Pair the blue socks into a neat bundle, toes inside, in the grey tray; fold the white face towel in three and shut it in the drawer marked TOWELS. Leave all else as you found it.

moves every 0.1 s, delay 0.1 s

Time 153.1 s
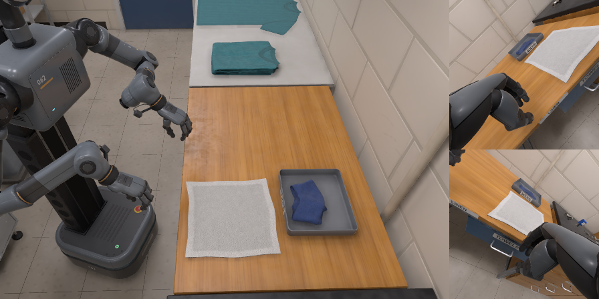C547 R428724403501600500599499489022t517528623i525566624m506566624r486566621e323707383 L452720471501600500402501520023t517473623i525434625m506434624r486434621e412700562

R505501501500499501500
R502500501
hold
L497498500
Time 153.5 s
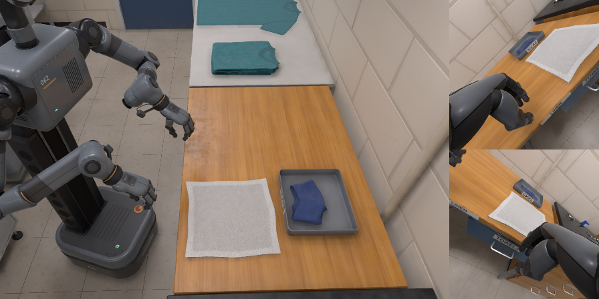C547 R431724404500600500600500491022t517528623i525566624m506566624r486566621e324707383 L454721472500600500402500519023t517473623i525434625m506434624r486434621e411700562

hold
hold
hold
hold
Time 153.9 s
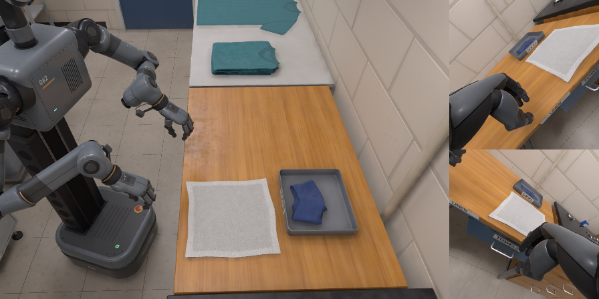C547 R430724403500600500600500491022t517528623i525566624m506566624r486566621e324707383 L454721472500600500402500519023t517473623i525434625m506434624r486434621e411700562

R502509502500497497500t500498500i500502500m500502500r500502500
R507519504500494493500
R511528506500492490500
R513533506500491488500
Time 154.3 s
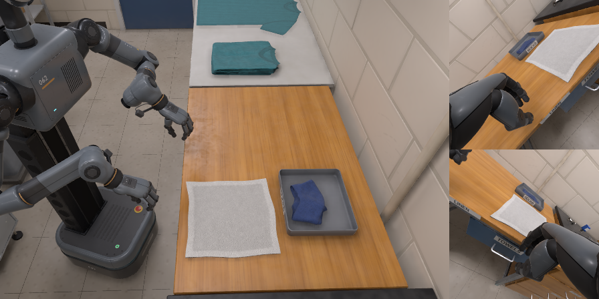C547 R432729404507600500600493496025t517526623i525567624m506568624r486568621e321707384 L453720472500600500402500519023t517473623i525434625m506434624r486434621e411700562

R514538506501491486500
R516542505501491485500
R517545502501492485500
R518547500502494486500
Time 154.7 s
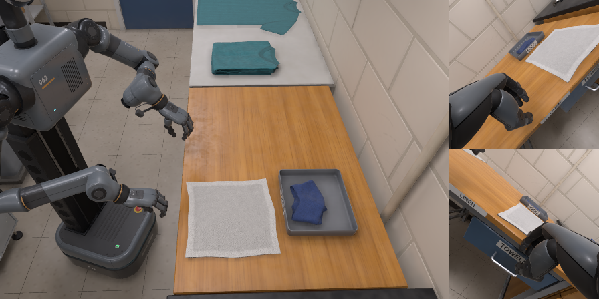C547 R440746407526597503596474509026t517526623i525568624m506568624r486568621e316709388 L453720472500600500402500520023t517473623i525434625m506434624r486434621e411700562

R518548497502495486500
R519548497502496487500
R518547496501497489500
R517545497501498491500
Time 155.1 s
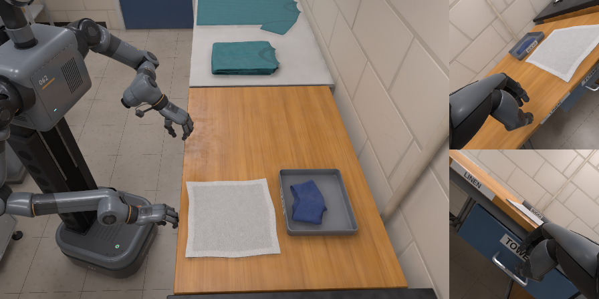C547 R448766406543590508589456515026t517526623i525568624m506568624r486568621e319713393 L453720472500600500402500519023t517473623i525434625m506434624r486434621e411700562

R515542499501499495500
R511536500
R506527500
R501519500
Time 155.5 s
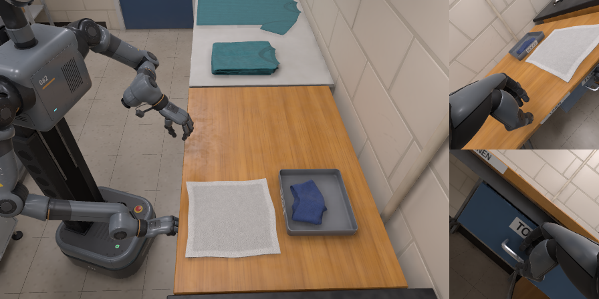C547 R454783406549587509585451516026t517526623i525568624m506568624r486568621e329716396 L454720472500600500402500519023t517473623i525434625m506434624r486434621e411700562

R500510500t500500501m500501501
hold
hold
hold
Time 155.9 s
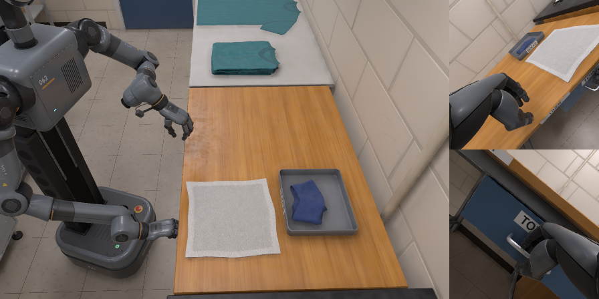C547 R454787406549587509585451516026t517526624i525568624m506567625r486568621e332716397 L453720472500600500402500519023t517473623i525434625m506434624r486434621e411700562

R499500500t500504500i500498500m500497500r500497500
Rt500506500i500496500m500495500r500495500
R499500499t500506500m500495500r500495500
Rt500506500i500496500m500495500r500494500
R499500500t500505500i500496500m500495500r500495500
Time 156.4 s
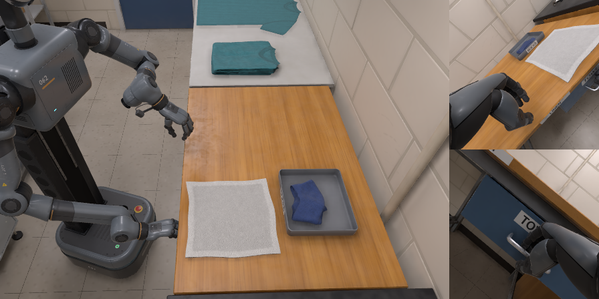C547 R454787405549587509586451516016t517531624i525564624m506562625r486563621e332716397 L454720472500600500402500519023t517473623i525434625m506434624r486434621e411700562

R497500500t500505500i500496500m500495500r500494500
R490500500t500505500i500501500m500494500r501494500
R481500500t500505500m500499500r500497500
R469500499t500506499i500499499r500500499
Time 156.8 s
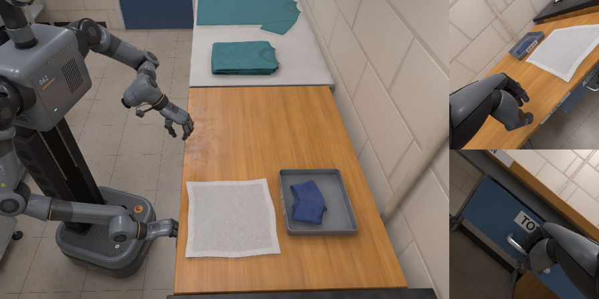C547 R452787406549587509585451516007t517537624i525564625m506558626r486558622e330716397 L454721472500600500402500519023t517473623i525434625m506434624r486434621e411700562

R461500499t500504498i500495499m500497498r500497499
R455500499t502514494i499488497m500492497r500495498
R451500499t504524488i498481494m500489495r500494498
R449500499t505529483i498479491m500488494r501493497
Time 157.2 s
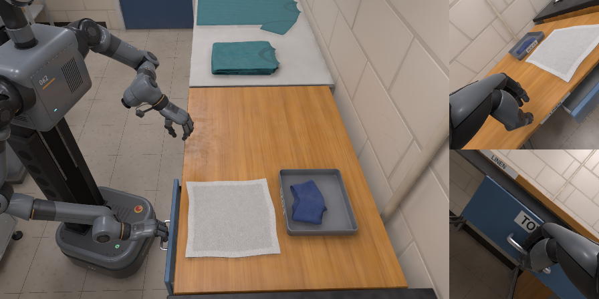C547 R435787405548587509586451516000t517545621i525561624m506556625r487557621e317714397 L454720472500600500402500519023t517473623i525434625m506434624r486434621e411700562

R449499499t504527484
R450497499m500492496
R450496499m500492496
R449496499r500497499
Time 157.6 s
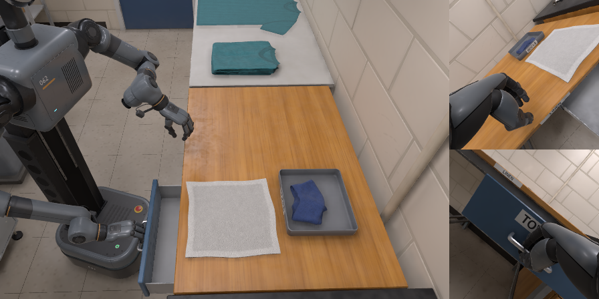C547 R415788404548587509586451515000t518549620i525559623m506552623r487553620e300709398 L454721472500600500402500520023t517473623i525434625m506434624r486434621e411700562

R449496499
R450496499
R451496499
R454496499
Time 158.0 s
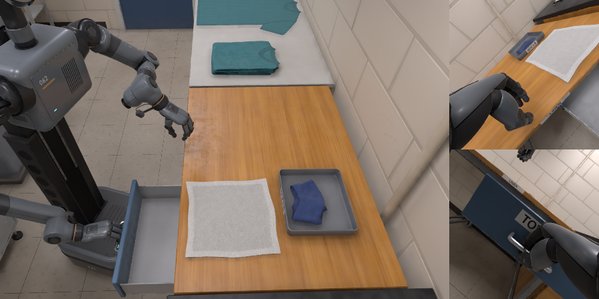C547 R394788403548587509586451515000t517549620i525559623m506552623r487553620e287700399 L454720472500600500402500520023t517473623i525434625m506434624r486434621e411700562

R458496499
R465496499
R474496500
R485496500
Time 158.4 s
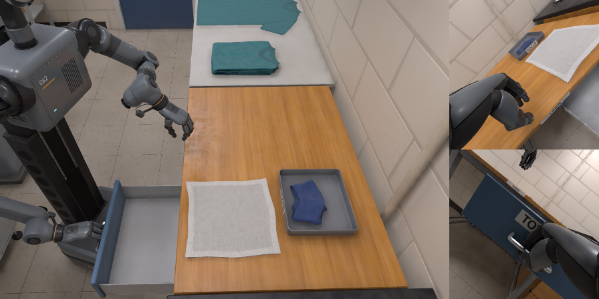C547 R378788403548587509586451515000t517548620i525558623m506552623r487553620e278692400 L454720472500600500402500520023t517473623i525434625m506434624r486434621e411700562

hold
hold
hold
Rt502513494i499491497m500496498r500499499 Lt500506500i501494500m500494500r499493500
R499495501t500501500i500499500m500499500r500501500 Lt500512500i501488500m500488500r499489500
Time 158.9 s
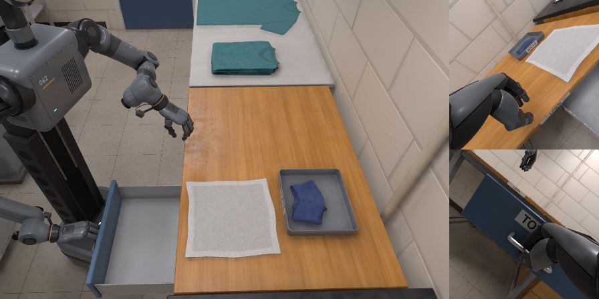C547 R375788403548587509586451516000t517548620i525558623m506552623r487553620e277690400 L454720472500600500402500520023t517473623i525434625m506434624r486434621e411700562

R498494500t500499500i500501500m500501500 Lt500513500i501488500m500487500r499488500
R497491500t500500499i500501499m500502499r500502500 Lr499492500
R495483500t500501498i500502499m500502499r500502500 L500500500t500504500
R494473497500499500500t500502498i500502500m500501499r500502499 L501500498
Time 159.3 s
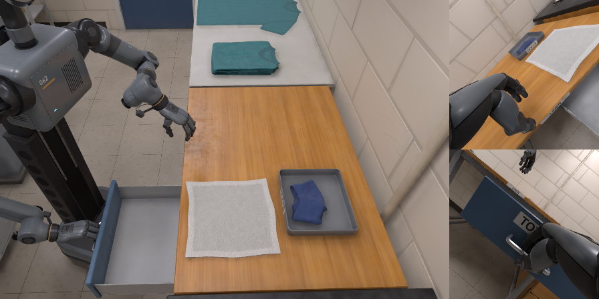C547 R375786403548587509586451516003t517540622i525561623m506556624r487556621e276689400 L454721472500600500402500519049t517486623i526421625m506420624r485421621e411700562

R494463486500497501500t500495499i501509501m500509499r499509500 L503501495500499500500
R495461474499495504500t500483501i501515501m500515500r499513500 L506503492500498500500
R498462464498493506500t500476502i502519501m500516501r498517501 L508503490500498500500
R502463459498493506500t500480502i501514501m500515501 L509503488500498500500
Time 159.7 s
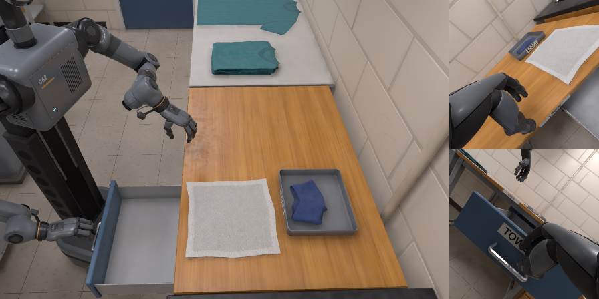C547 R373770395545589510586454521024t517530622i526573624m506568624r486567620e272676393 L455721469500600500402500518050t517487623i527421625m506420624r484420621e412700560

R513464463499495507500t500488501i501507500r499511500 L510504487500498500500
R525466471499498509500i500501500 L511504486500498500500
R540472484498502510500i500498500 L512504485500497500500
R550478494498505510500i500497500r500501500 L513505484500497500500
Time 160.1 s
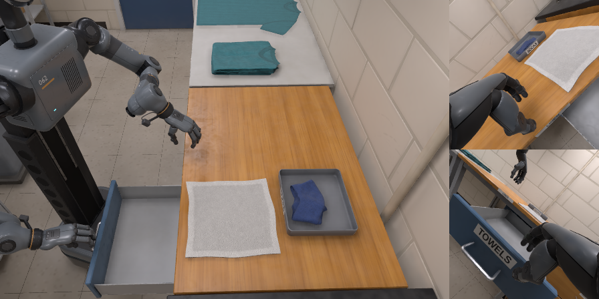C547 R380755381533594511590465527051t517514624i527583625m506580625r484580621e280658376 L460723463500600500401500515051t517487623i527421625m506420624r484420621e415701554

R556481498497507509500 L513505483500497500500
R555482499497507509500 L512504483500497500500
R555482500498508509500 L511504484499497500500
R555482500498508509500e544511479 L512504484499497499500
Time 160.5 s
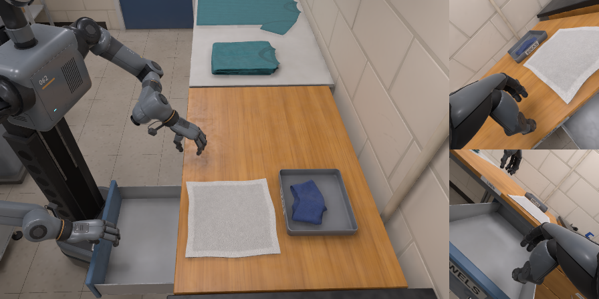C547 R403748380520598505596479519050t517514624i527580625m506580625r484580621e292659367 L465725456500600500400500510051t517487623i527421625m506420624r484420621e418700545

R555482500498507509500e548514482 L513505485500497499500
R556482499498507509500 L513505484500497500500
R557482498498507508500 L512505483500497500500
R557484497498505507500 L512505483500497500500
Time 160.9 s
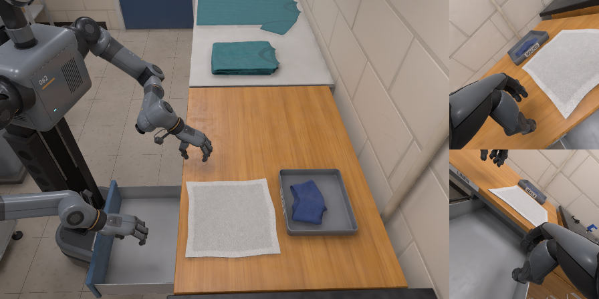C547 R426741380506600502599494508050t517514624i527580625m506580625r484580621e312665359 L471727449500600500400500505051t517487623i527421625m506420624r484420621e420700537

R557487495498503504500 L512505483499497500500
R557490493499501502500 L513505483499497500500
R556492492 L513505483500497500500e506492481
R557493491 L513505483500497500500
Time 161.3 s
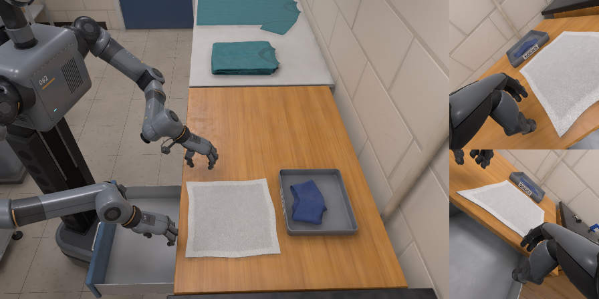C547 R450736378499600500600501505050t517514624i527580625m506580625r484580621e335675359 L476729442500600500400500501051t517487623i527421625m506420624r484420621e422698529

R557494490499499499500 L513505483500497499500
R556494490 L513506482500497500500
R555496489499499499500 L513507482500497500500
R553500490 L512510483499497500500
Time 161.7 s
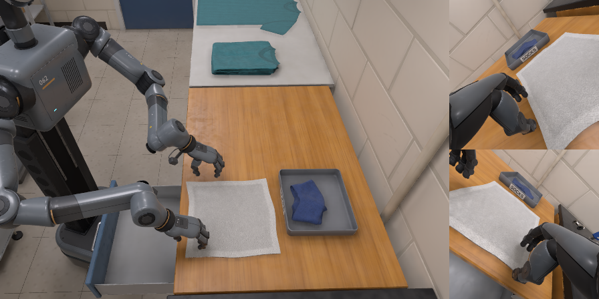C547 R474734374499600500600501506050t517514624i527580625m506580625r484580621e358679364 L482732434499600500400499496051t517487623i527421625m506420624r484420621e424694519

R541512492 L509521488
R526524495500500498500 L506530493500499499500
R511527496 L502529497500499499500
R503521497 L499521498
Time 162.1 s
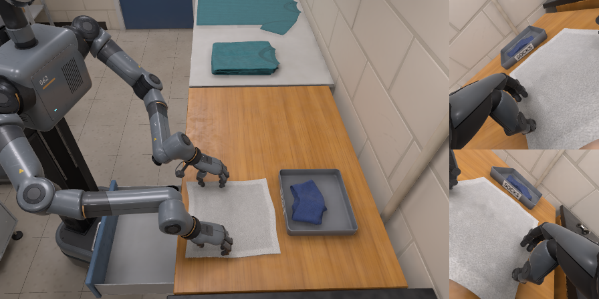C547 R490741372499600501600501507050t517514624i527580625m506580625r484580621e376680374 L486742430500600500400500493051t517487623i527421625m506420624r484420621e423693511

R499512498499500499500 L499511500
hold
hold
hold
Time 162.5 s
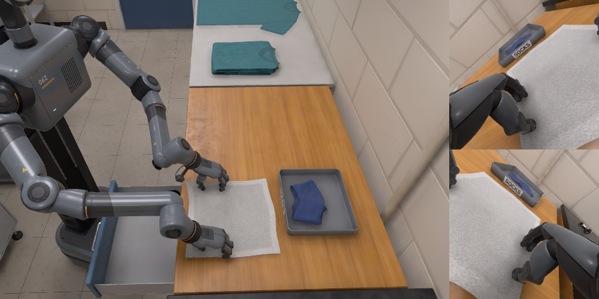C547 R490744371500600500600500507050t517514624i527580625m506580624r484580621e378682377 L485745429501600500400501493050t517486623i527420625m506419624r484420621e421694510

R500503499
R500504499
L500504500
Rm500501501 Li500499500
Lm500501501
hold
R500505499
Rm500502500
hold
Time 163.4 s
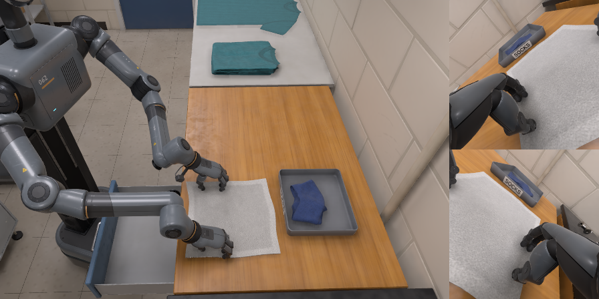C547 R490744371501600500600499507050t517513624i527580625m506580624r484580621e378682377 L485745429501600500400501493050t517486624i527420625m506420625r484420621e421694510

Lt501500501i500500501m500501500
Rm500502501
Rt500505500i500495500m500496501r500495500 Lt500495500i500505500m500506500r500505500
hold
Rm500495500r500495500 Li499506500m500506500r500505500
Rt500505500i500495500m500495500r500495500 L500503501t500495500i499506500m500506500r500505500
Ri500495500m500495500r500495500 Li499506500m500506500r500505500
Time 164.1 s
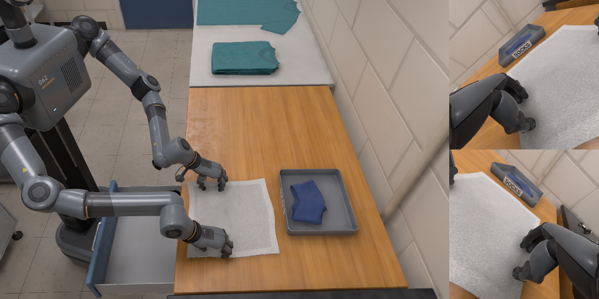C547 R490744371501600500600499507043t517517624i526576625m506576625r485575621e378682377 L485745429501600500400501493042t516483624i526425625m506425625r485425621e421694510

Rt500505500i500495500m500495500r500495500 L501504501t500495500i499507500m500506500r500505500
Rt500505500i500495500m500495500r500496500 Lt500495500i499507500m500506500r500505500
Rt500505500i499495500m500495500r500496500 L500504500t500495500i499507500m500506500r500505500
Rt500506500i499494500m500495500r500496500 Lt500494500i499507500m500506500r500505500
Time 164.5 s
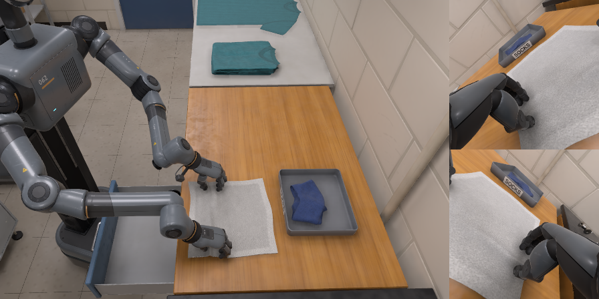C547 R490744372501600500600499507033t517520624i526570625m506570624r485569621e378682377 L486745429501600500400501493031t516479624i525432625m506432625r486432621e421694510

Rt500506500i499494500m500495500r500496500 Lt500494500i499508500m500506500r500505500
Rt500506499i499494499m500495500r500496500 Lt500493499i499508499m500506499r500505500
Rt500507499i499494499m500496500r500496500 Lt500493500i499509499m500506500r500505500
Ri499494500m500496501r500496500 L500504501t500494500i499508499m500505500r500505500
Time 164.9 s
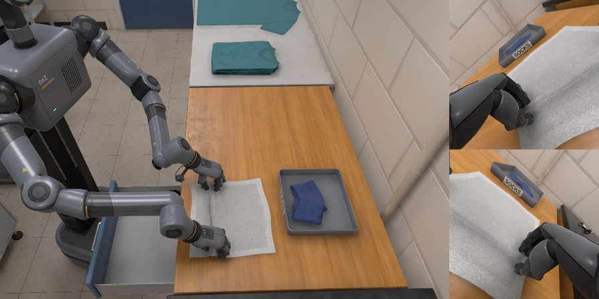C547 R490744372501600500600499507022t516526624i525564625m506564624r486564621e378682377 L485745429501600499400501493017t516474624i525440625m506440624r486438621e421694510

R499504498m500496500r500496500 Lt501495500i499506500m500505500r500506500
Rt500504500i500495500m500496500r500496500 L501504501t501493500i499506500m500505500r501506500
R499505498i499494499m500495500r500496500 Lt501492499i499507499m500505500r501506500
Rt500504500i499494499r500495500 Lt500496499m500506500r501506500
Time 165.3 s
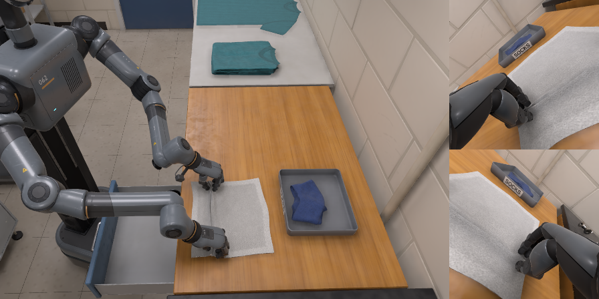C547 R490744372501600500600499507012t516530623i525558625m506559624r486559621e378682377 L485745429501600499400501493008t516470625i524447626m506445625r487445621e421694510

Rt500505500i499494500m500496500r500495500 Li500502499m500506499r501506500
Rt500506500m500495500r500495500 L500504501t501494499i500503499m500502499
Rt500502499i499494499m500495500r500495500 Lt502479494i499510496m500504497
Ri499493498m500495500r500495500 Lt504465487i499518492m500509495
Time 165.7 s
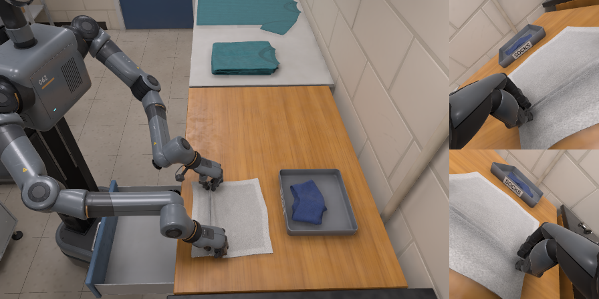C547 R490744372501600500600499507008t516530625i524554626m506555625r487553621e378682377 L486745429501600499400501493005t516470624i524450625m506448625r487452621e421694510

Ri500497499m500494499r500495500 Lt506457479i498523488m500512493
Rm500494500
R498505498t501511498i500496499m500498499 Li498524488m500513493
Rt503526492i499487495m500495497
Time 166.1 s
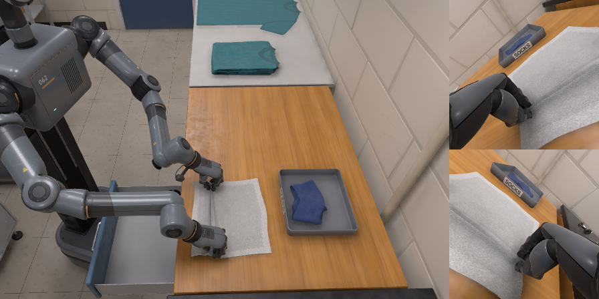C547 R490744372501600500600499507006t516528624i524552625m506550625r487548621e378682377 L485745429501600499400501493002t516466624i524449625m506447625r487452621e421694510

Rt505539484i498479490m500492494
Rt506541481i498477489m500489494 Li498525487m500514493
Lt506459480
Rt506540480i498477488m500488494
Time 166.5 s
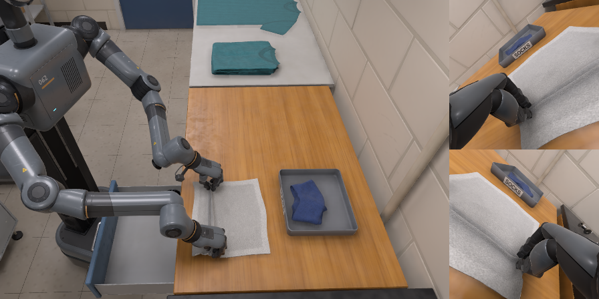C547 R490744372501600500600499507003t516531624i524549625m506551624r487547621e378682377 L485745429501600499400501493002t516466624i524450625m506447625r487452621e421694510

Rt506542480i498477488m500487494
hold
R499500498 L500499501
R499491498m500486493 L499490501
R499479498 L499477500t506459479
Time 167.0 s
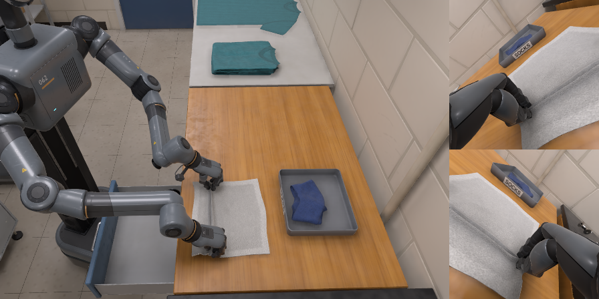C547 R490743372500600500600500507002t516532624i524550625m506551625r487547621e377682376 L485744429500600500400500493002t516466624i524449625m506447626r487452621e421694510

R498466499 L498464500
R496461500t506542479 L496460501
R497463501 L497464501
R499474501 L498474501
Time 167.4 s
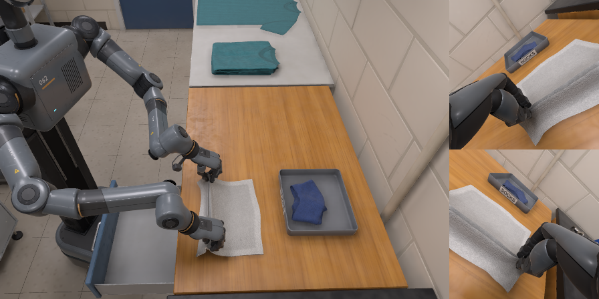C547 R489730371501600500600499507002t516532624i524550625m506550625r487547621e375678372 L484730429500600500400500493002t516466624i524449625m506447626r487452621e423692511

R500489500 L500489500
R500498499 L500498500
hold
hold
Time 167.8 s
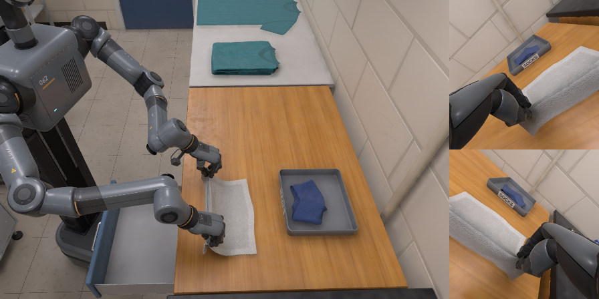C547 R489725371500600500600500507002t516532624i524550625m506550625r487547621e374676371 L484725429500600500400500493002t516466624i524449625m506447626r487452621e424691511

hold
hold
hold
hold
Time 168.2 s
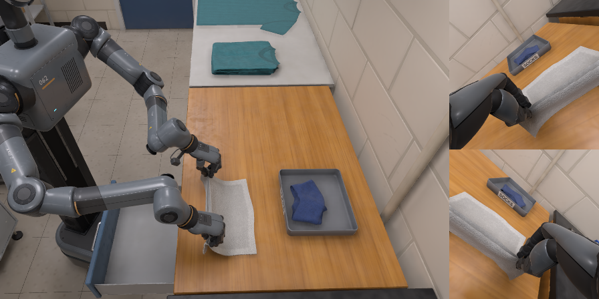C547 R489725371500600500600500507002t516532624i524550625m506550625r487547621e374676371 L484725429500600500400500493002t516466624i524449625m506447626r487452621e424691511

hold
hold
hold
hold
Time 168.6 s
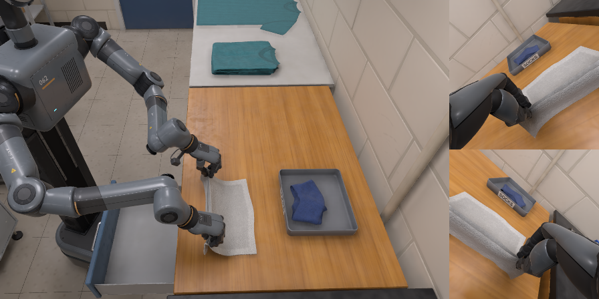C547 R489725371500600500600500507002t516532624i524550625m506550625r487547621e374676371 L484725429500600500400500493002t516466624i524449625m506447626r487452621e424691511

hold
hold
hold
hold
